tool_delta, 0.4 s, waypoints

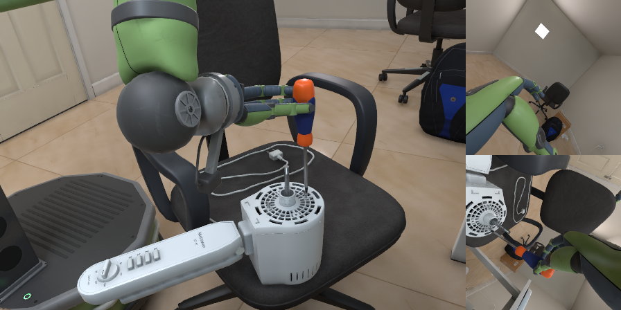R 83 218 492, 93 17 34, -37 22 90, 21, tips 26 49 145, 22 87 145, 5 82 147. L -294 -27 1281, 96 27 -11, -15 12 -98, 118, tips 15 27 141, 23 -110 144, 6 -110 144. Camera 987, -5 52 86, 100 10 0

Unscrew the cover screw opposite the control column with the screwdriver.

R491501501514505501485t502540485i501477496m501484496 L500500500500500500500
